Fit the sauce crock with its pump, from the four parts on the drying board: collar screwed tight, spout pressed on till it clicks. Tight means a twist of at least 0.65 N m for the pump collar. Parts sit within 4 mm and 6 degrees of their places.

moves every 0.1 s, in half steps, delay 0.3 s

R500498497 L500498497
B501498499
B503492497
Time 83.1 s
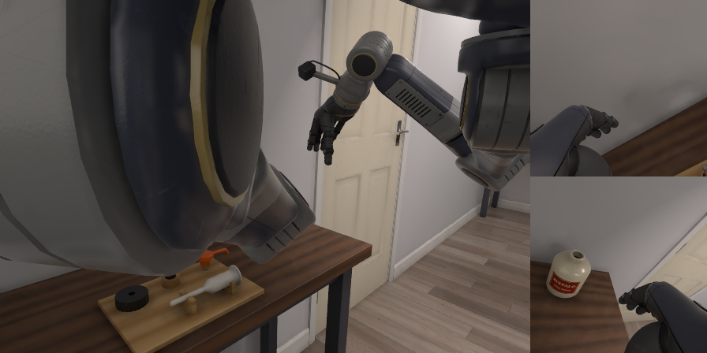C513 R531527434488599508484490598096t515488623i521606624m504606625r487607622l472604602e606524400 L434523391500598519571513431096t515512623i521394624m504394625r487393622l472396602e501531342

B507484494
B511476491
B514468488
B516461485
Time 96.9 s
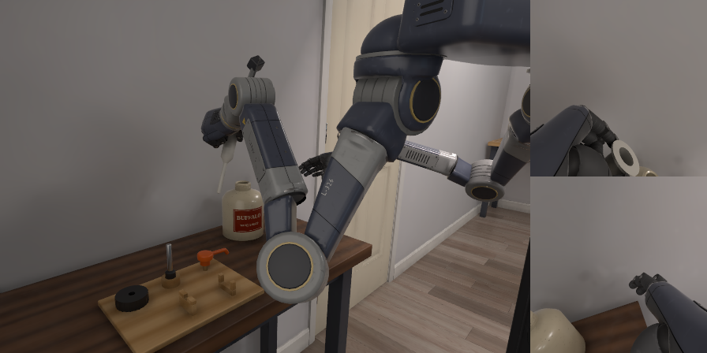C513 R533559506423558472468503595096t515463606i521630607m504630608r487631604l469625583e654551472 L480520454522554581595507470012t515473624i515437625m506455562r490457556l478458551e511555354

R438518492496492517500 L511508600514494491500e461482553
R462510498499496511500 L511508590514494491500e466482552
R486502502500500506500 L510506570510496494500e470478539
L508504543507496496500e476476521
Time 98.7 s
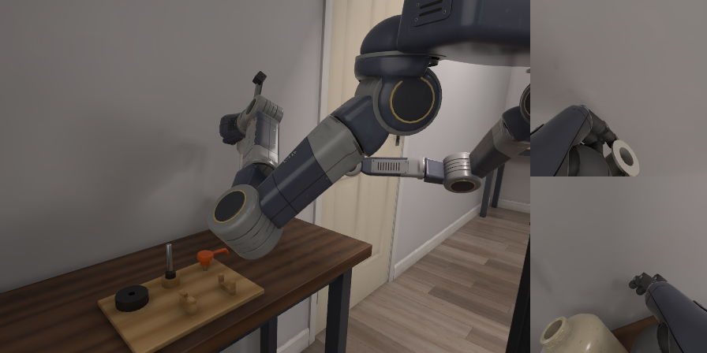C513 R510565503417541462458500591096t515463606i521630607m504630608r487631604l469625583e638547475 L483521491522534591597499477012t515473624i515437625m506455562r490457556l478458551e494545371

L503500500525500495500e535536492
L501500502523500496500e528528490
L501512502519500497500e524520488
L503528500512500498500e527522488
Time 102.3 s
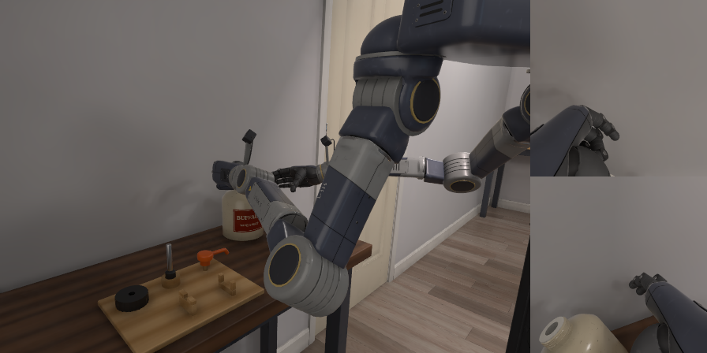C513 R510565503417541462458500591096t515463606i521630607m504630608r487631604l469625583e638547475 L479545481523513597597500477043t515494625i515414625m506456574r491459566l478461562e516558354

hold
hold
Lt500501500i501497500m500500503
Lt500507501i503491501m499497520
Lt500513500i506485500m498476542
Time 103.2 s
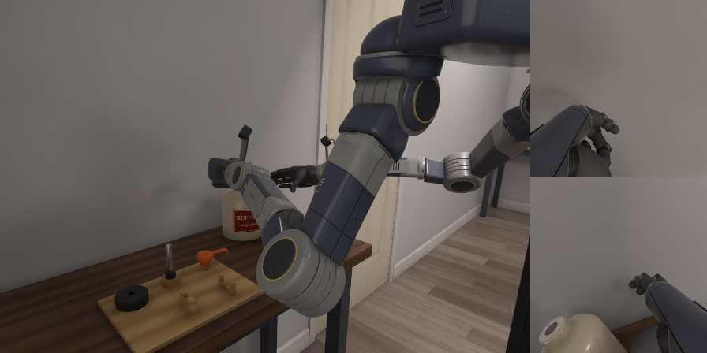C513 R510565503417541462458500591096t515463606i521630607m504630608r487631604l469625583e638547475 L477543478523513596597500477066t515504625i519401626m505445608r490459566l479461560e513554349

Lt500501500
Lm500496500
R495504494 L500500487497498500500t500486502i500509501m500511500e495492491
R478516487 L494504468490494501500t500487502i500512501e497482474
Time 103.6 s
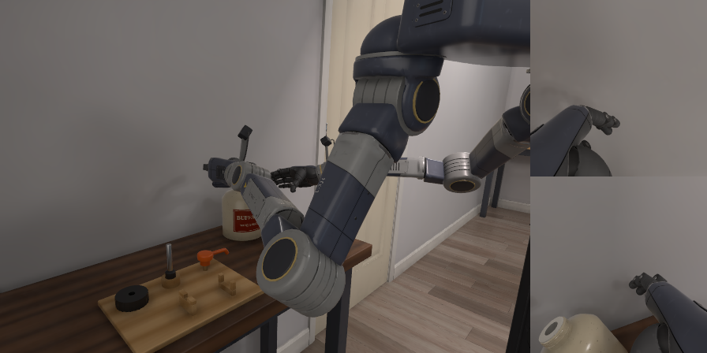C513 R510565503417541462458500591096t515463606i521630607m504630608r487631604l469625583e638547475 L477543478523513596597500477096t515512623i523395625m506396625r490459566l479461560e513554349

R458532475 L486510446482490500500t500487500i500512500m500512500e498472460
R442542468 L479514429475486498500t500491500i500510500m500512500
R436544468 L477518420470486499500t500490500i500511500m500512500
R437538469 L477518417467486499500t500488500i500512500m500512500
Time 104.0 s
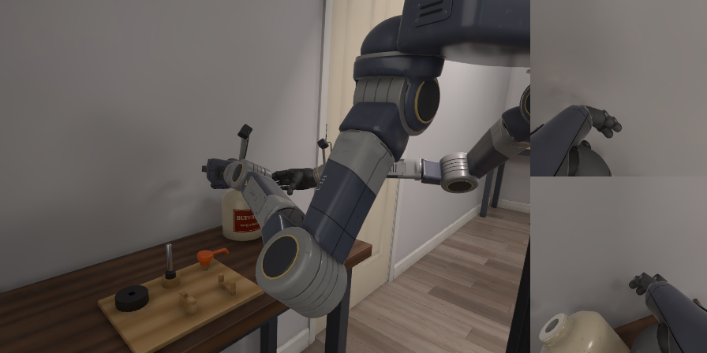C513 R506568501417541462458500591096t515463606i521630607m504630608r487631604l469625583e636547475 L476544473520518596598499480080t515500625i523405626m506405625r490459566l479461560e513552347

R448528476e436466496 L477518417467484499500t500490500i500511500m500512500e512464456
R463518481e447456505 L477518417467484499500t500491500i500512500m500512500e531492471
R481508493t500505505i500495505m500495505r500495504l502496505e464462507 L479518419467484499500t500491500i500511500m500507500e537508482
Re483482504 L477518420467486499500t500491500i500506500m500505500e538516492
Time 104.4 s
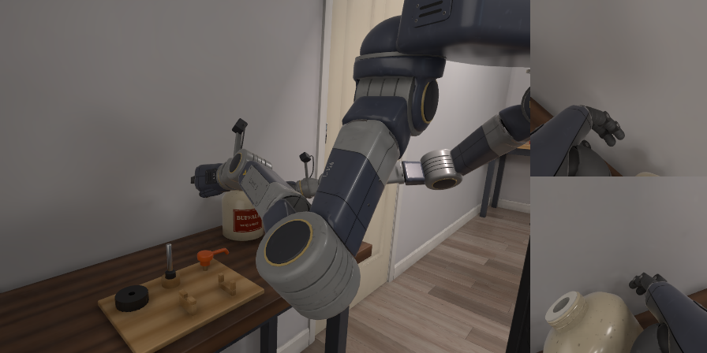C513 R492577494417541461458501591096t515463606i521630607m504630608r487631604l469625583e622544472 L470549456509540591600495492053t515487625i523419626m506419626r490459566l479461560e513543334

R502500499i500495504m500495504r500495504 L477518420467486499500t500499499l500500499e532514494
Rt500503502i500494504m500494504r500496504l501497503 L476518418467484499500t500496499i500504499m500506499r500500498l500500497e526512497
Rt500503502i500495504m500494504r500496504l501497503 L476518418469484500500t500499500i500502500m500501500r500501500l500500499e516504494
Rt500503502m500495504r500496504l501497503 L474520420469484500500t500494499i500503499m500502499r500500499l500500499e514506498
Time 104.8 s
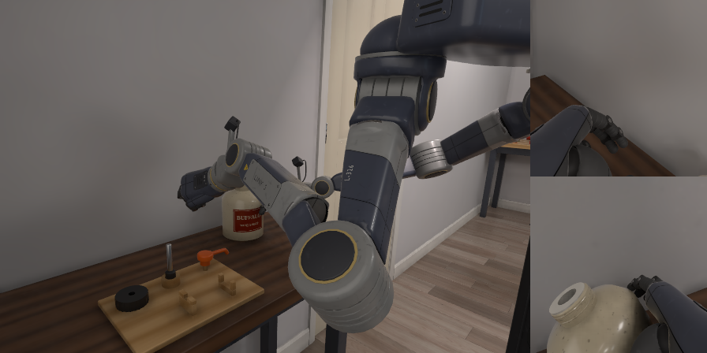C513 R488579493417541462458500591096t515467611i521626611m504626613r487626608l470621588e615537473 L463554437499560580600493506031t515477625i523431626m506429626r490459566l479461560e522543329

Rt500503502i500496504m500495504r500495504l501498502 L474520420467484499500t500499500i500499500m500499500r500500501l500500501e507500496
Rt500503502i500495504m500495504r500494504l500497503 L476520421467484499500e504500499
Rt500503501i500494504m500495503r500494504l500497503 L479516429472486498500e503506503
Rt500503502i500492504m500494503r500494504l500497503 L484514443477488498500
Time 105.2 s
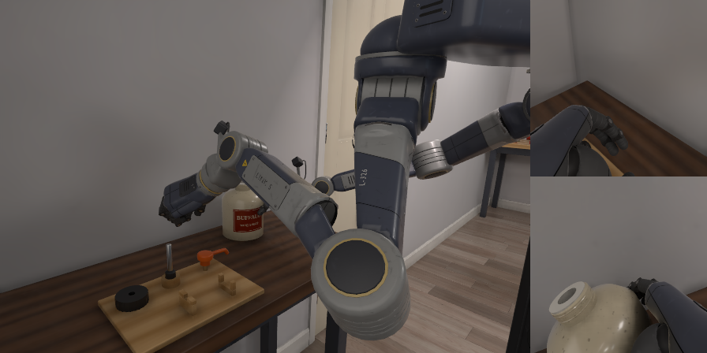C513 R488579492417541462458500591096t515471613i521620615m504619617r487622613l472618591e614537473 L457559419491578562598496520025t515474624i523434625m506433625r490460565l478461558e527545328

Rt500504503i500493504m500494503r500494503l500496503 L490508464484492500500
Rt500504503i500499501m500495503r500494503l500496504 L497502484
Rt500505503m500501500r500495503l500496504
Rt500505502i500500499r500496502l500495504
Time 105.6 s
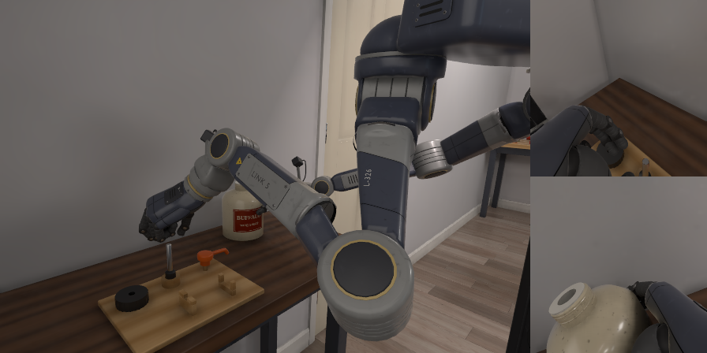C513 R488579493417541462459500591096t515475616i521614620m504613621r488614618l472615595e614537473 L452564404487588545596499530027t515474624i523432625m506432625r490460566l478461559e528545328

Rt500501500i500495502m500498500r500496502l500494504
R502498496t500503500i500493503m500496501r500498501l500494504
Rt500503501i500493504 L503500500
Ri500494502r500497501 L503502497e505508506
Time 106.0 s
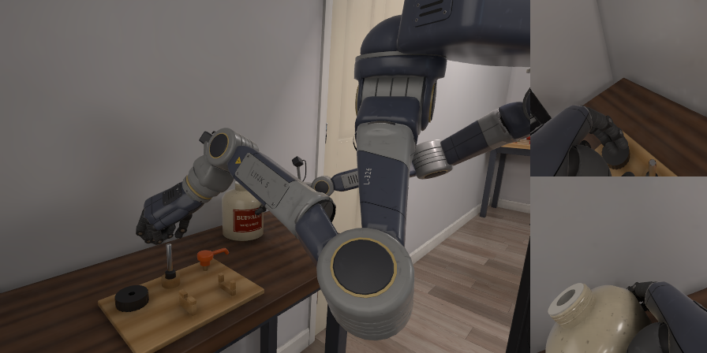C513 R488579493417541462459500591096t515480619i521614619m504613622r488610620l472607600e614537473 L452564403486589544595500530027t515474624i523432625m506432625r490460566l478461559e528545327

L505504496e511516509
L505504496e513520512
L505506496e516524516
L505508496e521528519
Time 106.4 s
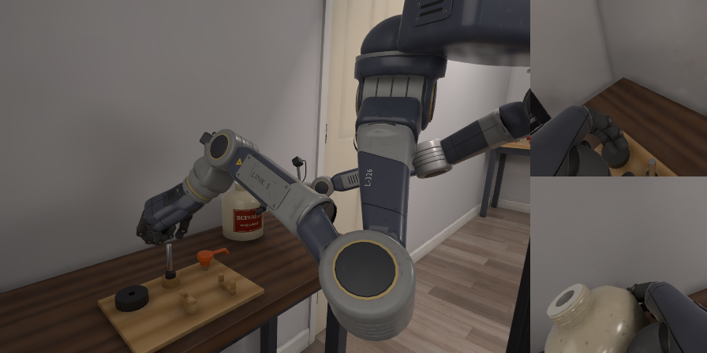C513 R488579493417541462459500591096t515480618i521612621m504611623r488609621l472603603e614537473 L452564403486589544595500530027t515474624i523432625m506432625r490460566l478461559e528545328

L506510495500500503500e526532525
L508510494e530536530
L508512494e531538537
L506512495e533540543
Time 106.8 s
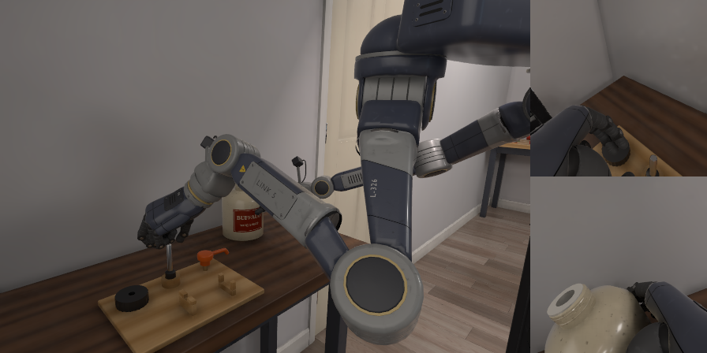C513 R488579493417541462459500591096t515480619i521612620m504611623r488609621l472603603e614537473 L453566403486589544595500530027t515474624i523432625m506432625r490460566l478461559e532550331

L506514495e534540550
L508514494500498503500e536540556
L509512495e537540563
L507512496500498503500e536536571
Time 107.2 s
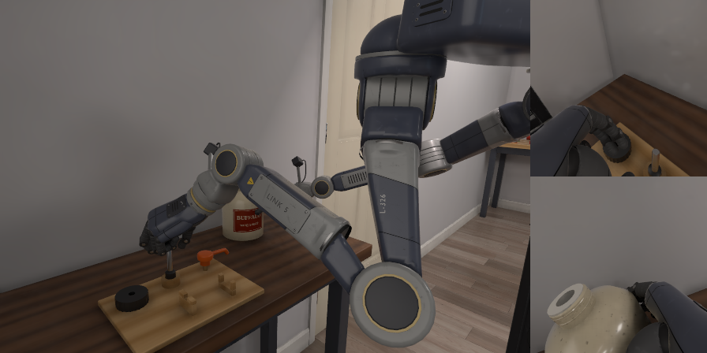C513 R488579493417541462459500591096t515480619i521612620m504611623r487609621l472603603e614537473 L454569402485589544595501530027t515474624i523432625m506432625r490460566l478461559e540558339

L507512496498498501500e534532578
L507510496498498501500e532528585
L507508496498496501500e530522592
L506508498497496500500e524516597
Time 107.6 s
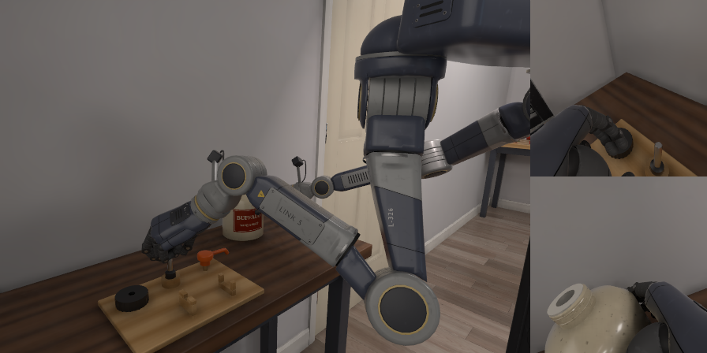C513 R488579493417541462459500591096t515480619i521612620m504611623r487609621l472603603e614537473 L455572401483589543595503532027t515474624i523432625m506432625r490460566l478461559e548567352

L506508500497496500500e520510601
L507506502e517502604
L506502500497496500500e510494604
Le501486607
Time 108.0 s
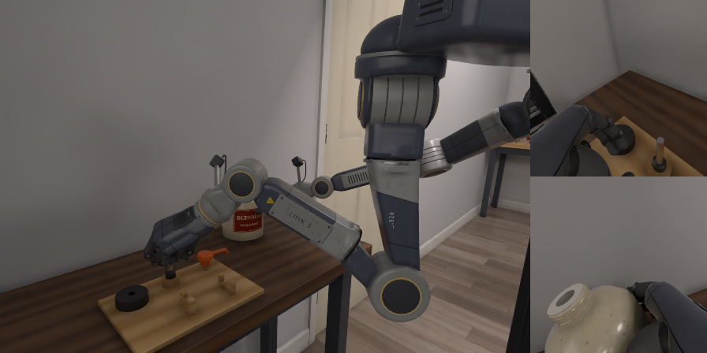C513 R488579493417541462459500591096t515480619i521612620m504611623r487609621l472603603e614537473 L455575400482589542594503534027t515474624i523432625m506432625r490460566l478461559e555572372

L503496500499498498500e494478607
L501494502499498498500e488470604
L500492503499498498500e483462601
L500490503500498497500e479456596
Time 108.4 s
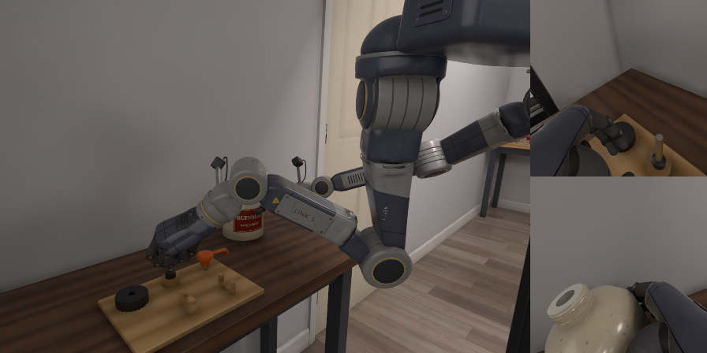C513 R488579493417541462459500591096t515480619i521612620m504611623r487609621l472603603e614537473 L456575401481590540593503536027t515474624i523432625m506432625r490460566l478461559e557571396

L500488503e474450590
L500486503500500497500e470446583
L498484504e467442575
Rt499504501r501498500 L495482504e464438567
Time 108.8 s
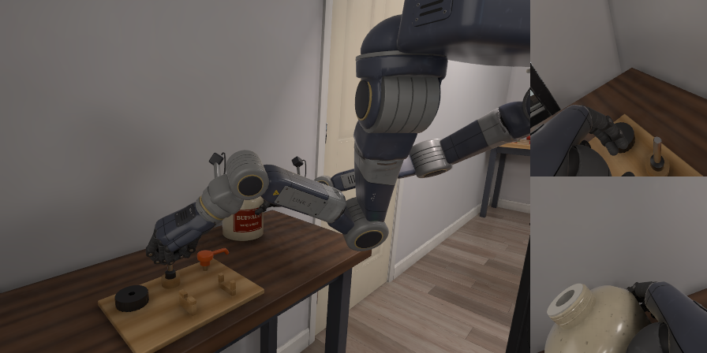C513 R488579493417541462459500591096t515480619i521612620m504611623r487609621l472603603e614537473 L456574402483590539593502537027t515474624i523432625m506432625r490460566l478461559e553563418

L497480503502502499500e462436558
L496478501e463436549
Rr500499500 L496478501502502499500e464436541
L496478501502504499500e464438535
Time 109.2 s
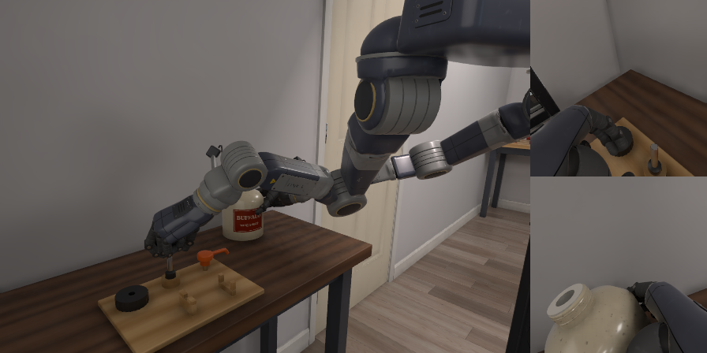C513 R488579493417541462459500591096t515480619i521612620m504611623r488609621l472603603e614537473 L455570403484590540593501537027t515474624i523432625m506432625r490460566l478461559e546550434

L496478501503504500500e468440530
Rr501500500 L496478501501504502500e471444524
L496480498501504502500e474450519
L496482498e478454514
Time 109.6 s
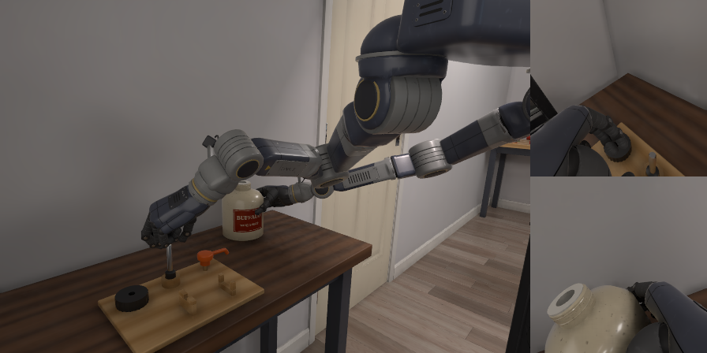C513 R488579493417541462459500591096t515480618i521612620m504612623r488609620l472603603e614537473 L454566403486590541594499534027t515474624i523432625m506432625r490460566l478461559e537537444

L497482500501502502500e482460510
L499484498501502502500e484464509
Rt499503501i500494503r499499500 L500486497501502502500e487470506
L499490498e491480502
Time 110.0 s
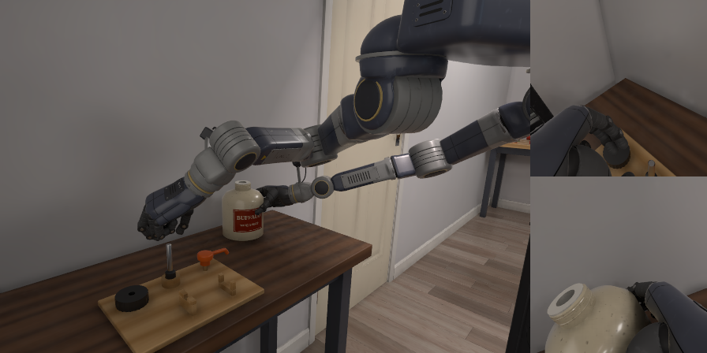C513 R488579493417541462459500591096t515480618i521612620m504612623r488610620l472603603e614537473 L452562404486589543595499532027t515474624i523432625m506432625r490460566l478461559e531525448

L499494498500502500500e494486502
L502496499
Rr500501500
hold
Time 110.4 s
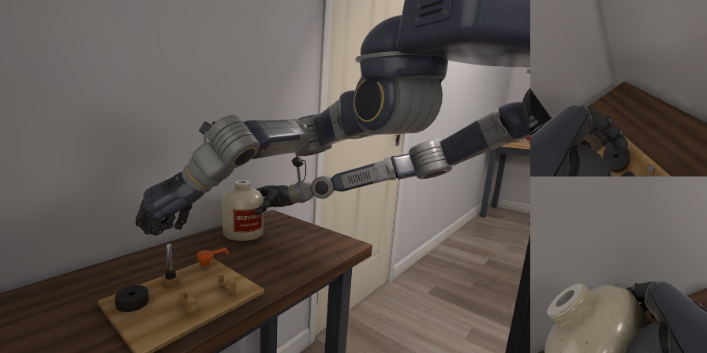C513 R488579493417541462459500591096t515480618i521613621m504612623r488609620l472603603e614537473 L452559403486589543595500531027t515474624i523432625m506432625r490460566l478461559e528519449

L502498499
hold
L500502500i500499500
L500520506t500496500i500501500m500502500r500500499l501500499
L499540514t500501500i500499500m500499500r500500501l501500500
L494560524t500496500i500502500m500502500r500500499
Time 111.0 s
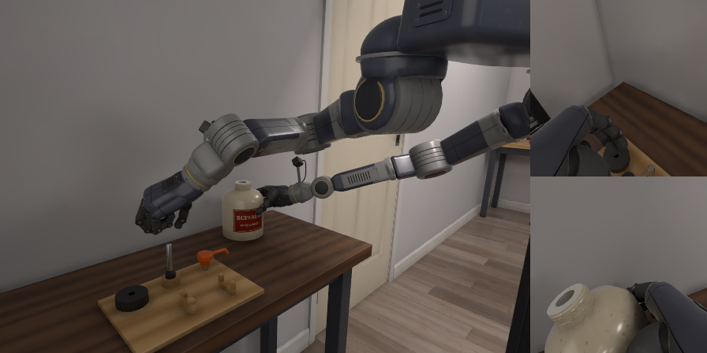C513 R488579493417541462459500591096t515480618i521613621m504611623r488610620l472603603e614537473 L452559403486589543595500530027t515474624i523432625m506432625r490460566l478461559e527518449

L492572528t500501500i500499500m500499500r500500501l500500501e528524500
L492566525t500496500i500501500m500502500r500500499l500500499
L494552521t500495499i500502500m500502499r500500497l500500498
L497540515
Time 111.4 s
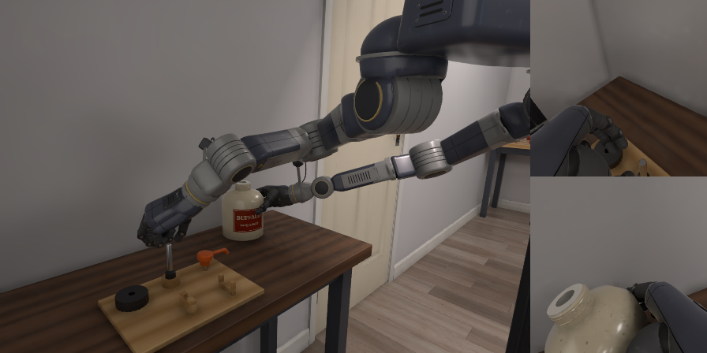C513 R488579493417541462459500591096t515480618i521613621m504611623r488610620l472603603e614537473 L450570407487589544595500530024t515472624i523433625m506433625r490460565l479461559e531522449

L498528513t500503500i500501500m500500501r500500502l500500501
L500512506r500500502
L501502502t500504501r500500502
Ll500500501
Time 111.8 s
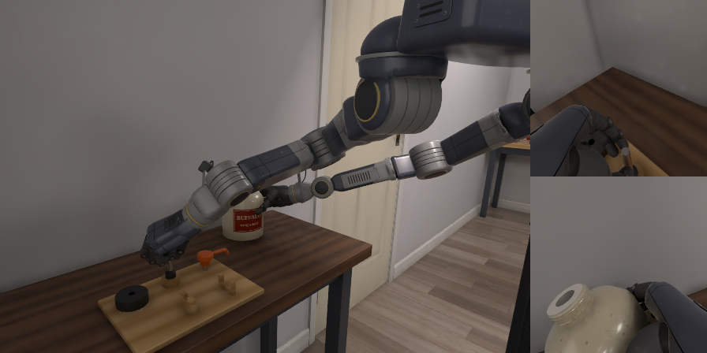C513 R488579493417541462459500591096t515480618i521613621m504611623r488610620l472603603e614537473 L449581412487589544595500530018t515468623i523434625m506435624r490460563l479461557e535526449

Lt500496500i500504500m500506499
Lt500495500
Li500504500m500506500
Lt500496500i500504500m500504500
Lt500496500i500504500m500504500
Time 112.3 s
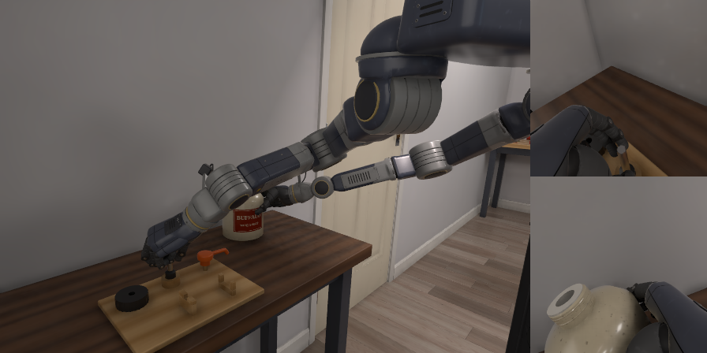C513 R488579493417541462459500591096t515480618i521613621m504611623r488610620l472603603e614537473 L449582413486589543595500530021t515472624i523435625m506435626r490460565l479461560e536527448

Lt500496500i500504500m500505500
Lt500496500i500505500m500505500
Lt500496500i500505500m500505500
Lt500499500i500501500m500501500
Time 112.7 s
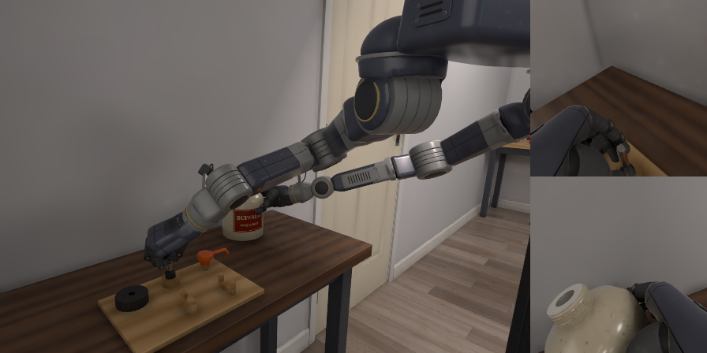C513 R488579493417541462459500591096t515480618i521613621m504611623r488610620l472603603e614537473 L449582413486589543595500530009t515466624i523441625m506442625r490460566l479461560e536527448

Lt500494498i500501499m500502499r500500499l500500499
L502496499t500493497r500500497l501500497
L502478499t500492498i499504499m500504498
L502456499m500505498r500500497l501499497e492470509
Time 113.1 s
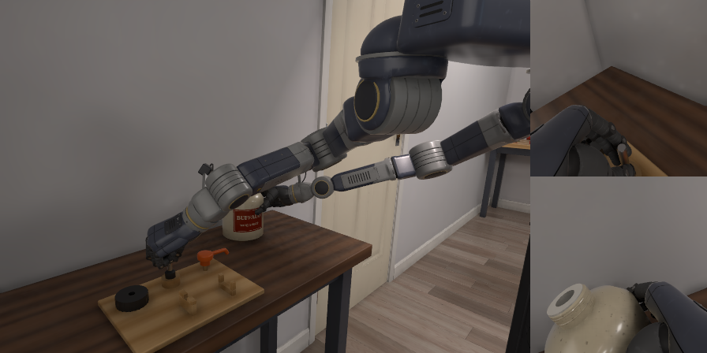C513 R488579493417541462459500591096t515480618i521613621m504611623r488610620l472603603e614537473 L449582413486589543595500530005t515465625i524444626m506446626r490460566l479461560e536527448

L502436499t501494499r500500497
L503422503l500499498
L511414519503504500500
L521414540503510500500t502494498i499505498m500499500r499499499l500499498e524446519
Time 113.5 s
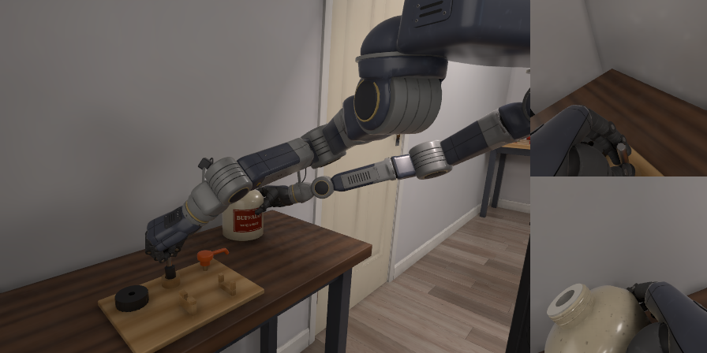C513 R488579493417541462459500591096t515480618i521613621m504611623r488610620l472603603e614537473 L449577413486589543595500530004t514463624i524443626m506445626r491460562l479461556e535524449

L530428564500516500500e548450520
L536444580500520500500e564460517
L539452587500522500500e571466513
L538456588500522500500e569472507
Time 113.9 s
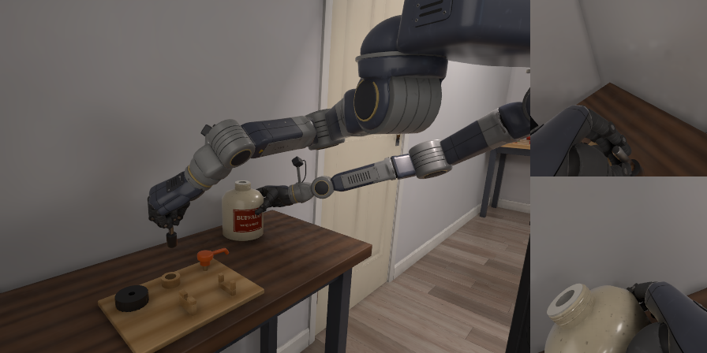C513 R488579493417541462459500591096t515480618i521613621m504611623r488610620l472603603e614537473 L451559417488589545596500527001t515462624i524443626m506449624r490460560l479460554e537514453

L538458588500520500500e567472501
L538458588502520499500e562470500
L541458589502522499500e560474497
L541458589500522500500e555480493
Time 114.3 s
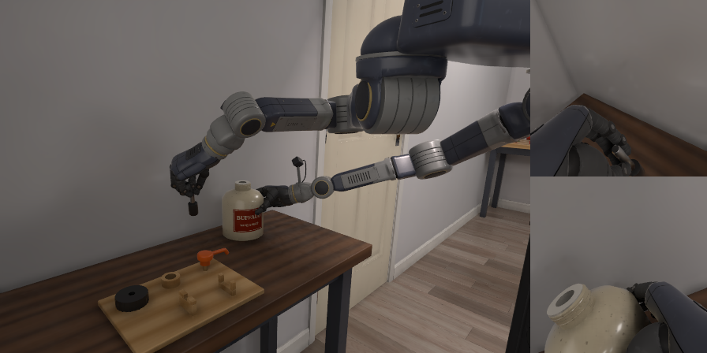C513 R488579493417540462459500591096t515480618i521613621m504611623r488610620l472603603e614537473 L459548436495589545599500512001t515462624i524442626m506448624r490459560l479459554e552506456

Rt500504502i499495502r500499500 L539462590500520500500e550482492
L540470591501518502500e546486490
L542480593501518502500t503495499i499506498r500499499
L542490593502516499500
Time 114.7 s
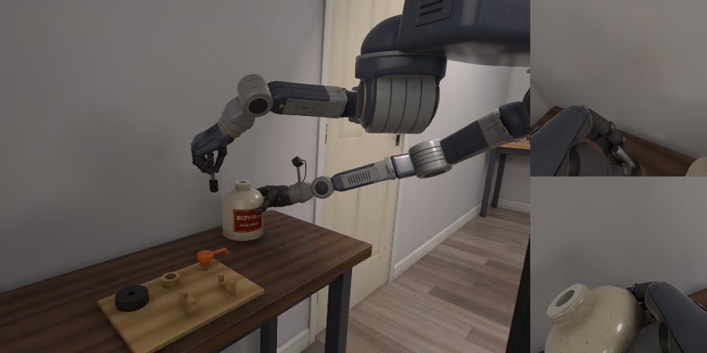C513 R488579493417541462459500591096t515480618i521613621m504611623r488610620l472603603e614537473 L468539456502589546600500496001t515462624i524442626m506448624r490459560l479459554e565500455

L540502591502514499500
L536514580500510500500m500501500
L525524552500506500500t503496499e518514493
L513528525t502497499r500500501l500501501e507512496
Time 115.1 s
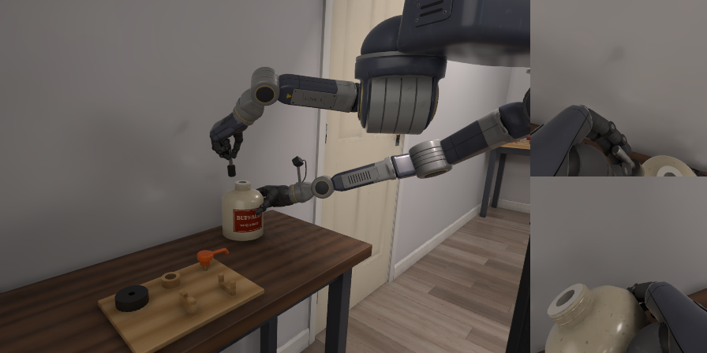C513 R488579493417541462458500591096t515480619i521613621m504612623r488609620l472603603e614537473 L477535477508589545598500483001t515462624i524443626m506448624r490458559l479459553e575499452

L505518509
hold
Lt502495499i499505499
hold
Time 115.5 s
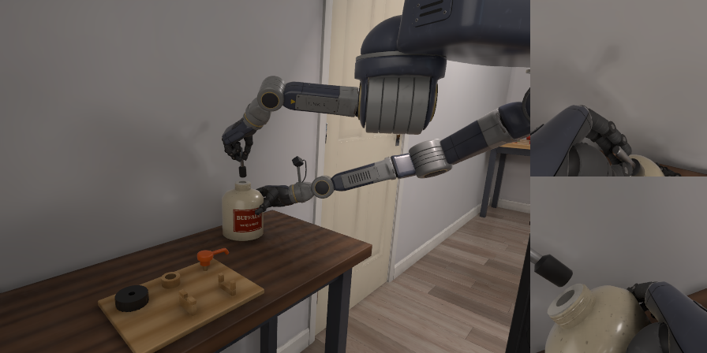C513 R488579493417541462458500591096t515480619i521613621m504612623r488609620l472603603e614537473 L483540490511589544597500478002t516463624i524443626m506449624r490458559l479459553e579501451

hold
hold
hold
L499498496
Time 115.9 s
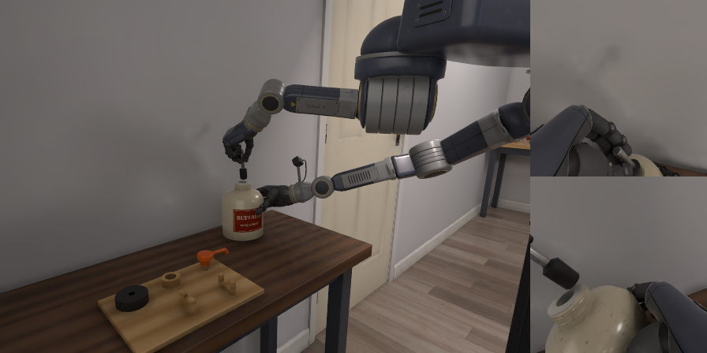C513 R488579493417541462458500591096t515480619i521613621m504612623r488609620l472603603e614537473 L483541490511589545597500478002t516463625i524443626m506449624r490458560l478460554e579502450

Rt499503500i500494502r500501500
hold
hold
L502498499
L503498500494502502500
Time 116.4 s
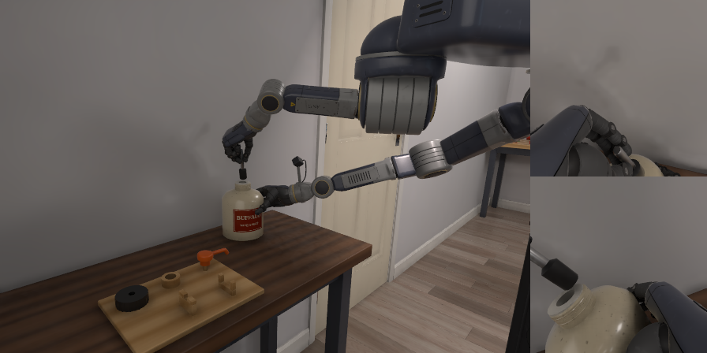C513 R488579493417541462458500591096t515480619i521613620m504612623r488610620l472603603e614537473 L483540490511589545597500478002t516463625i525443626m506449624r490458560l478460554e579502451

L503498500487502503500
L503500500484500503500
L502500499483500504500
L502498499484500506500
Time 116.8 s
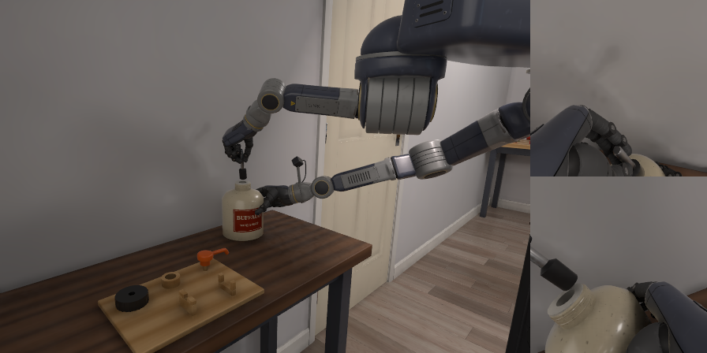C513 R488579493417541462459500591096t515480618i521613620m504612623r488611620l472603603e614537473 L483540490510590542597500477002t516463625i525443626m506449624r490458560l478460554e579502451

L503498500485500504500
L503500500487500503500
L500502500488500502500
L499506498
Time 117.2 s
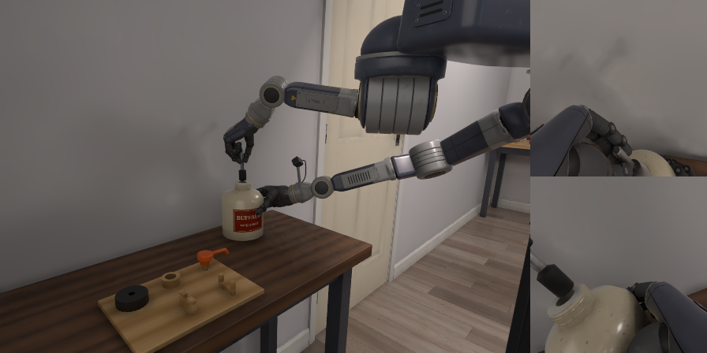C513 R488579493417541462459500591096t515480618i521613620m504612623r488611620l472603603e614537473 L483541490507595530597500477002t516463625i525443626m506449624r490458560l478460554e580503450

L502510499e500502500
L502512499e500502500
L502510499e500502500
Le500502500
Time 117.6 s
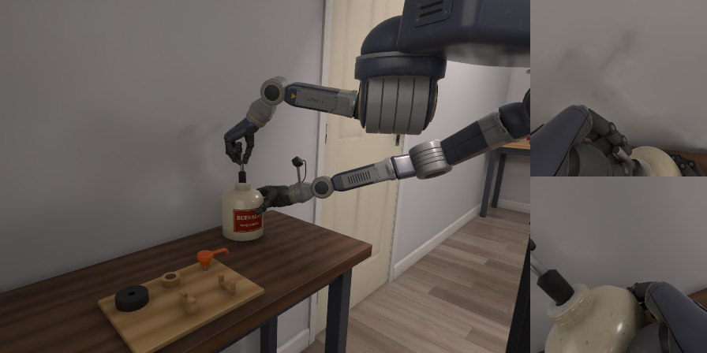C513 R488579493417541462459500591096t515480618i521613620m504612623r488611620l472603603e614537473 L483542490506597524597500477002t516463625i525443626m506449624r490458560l478460554e579505450

hold
L500498497
hold
L500500497
